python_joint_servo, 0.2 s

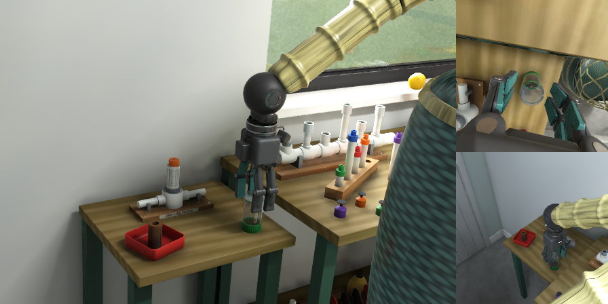R joints 128 29 43 121 -70 -53 -3, 609 -86 76, 0 0 -100, -97 25 0, 64. Torso joints 403. Camera -259 755 646, 70 -61 -36, -63 -77 7
arm.servo_j([2.231, 0.500, 0.755, 2.116, -1.230, -0.927, -0.057])
arm.gripper.move(0.064)
torso.move(0.403)

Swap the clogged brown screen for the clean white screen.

arm.servo_j([2.183, 0.510, 0.771, 2.117, -1.294, -0.934, -0.298])
